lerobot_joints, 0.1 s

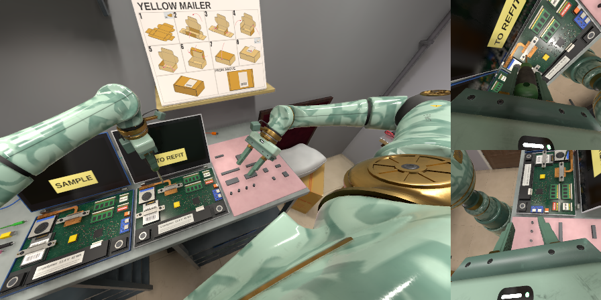R joints 59 88 -77 116 -71 65 80, 333 -295 164, 0 71 -71, 100 -1 0, 49. L joints 90 -1 -86 62 121 -112 16, 515 -36 202, 0 1 -100, -99 -10 0, 33. Torso joints 398. Base. Head -36 46. Camera 112 -47 587, 56 -41 -72, -59 -81 0
{"right_j1.pos": 58.9, "right_j2.pos": 88.0, "right_j3.pos": -76.6, "right_j4.pos": 116.3, "right_j5.pos": -71.2, "right_j6.pos": 64.7, "right_j7.pos": 80.1, "right_grip.pos": 44, "left_j1.pos": 90.1, "left_j2.pos": -1.3, "left_j3.pos": -86.5, "left_j4.pos": 62.1, "left_j5.pos": 120.8, "left_j6.pos": -112.1, "left_j7.pos": 15.6, "left_grip.pos": 30, "t1.pos": 398.5, "forward.pos": 0.0, "left.pos": 0.0, "turn_left.pos": 0.0, "pan.pos": -35.9, "tilt.pos": 46.0}

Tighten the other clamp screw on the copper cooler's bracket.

{"right_j1.pos": 58.9, "right_j2.pos": 88.0, "right_j3.pos": -76.6, "right_j4.pos": 116.4, "right_j5.pos": -71.2, "right_j6.pos": 64.7, "right_j7.pos": 80.1, "right_grip.pos": 44, "left_j1.pos": 92.4, "left_j2.pos": -2.0, "left_j3.pos": -90.2, "left_j4.pos": 61.3, "left_j5.pos": 123.4, "left_j6.pos": -109.0, "left_j7.pos": 38.8, "left_grip.pos": 21, "t1.pos": 398.5, "forward.pos": 0.0, "left.pos": 0.0, "turn_left.pos": 0.0, "pan.pos": -35.8, "tilt.pos": 46.0}
